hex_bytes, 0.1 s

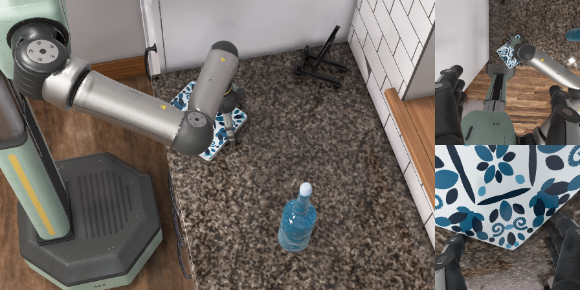R 43 1578 1041, 20 98 4, 2 -4 100, 120, tips 0 -70 145, 23 69 147, 0 67 147, -23 68 147. L -15 1015 1098, 0 100 0, 22 0 -98, 126, tips 0 76 145, 23 -74 147, 0 -74 147, -23 -74 147. Camera 1598, 0 86 51, 100 0 0

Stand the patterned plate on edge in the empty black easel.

8907D37DE82780E8790CE800800800800800800800800800800800800800800800800800800000800800800800800800800800800800800800
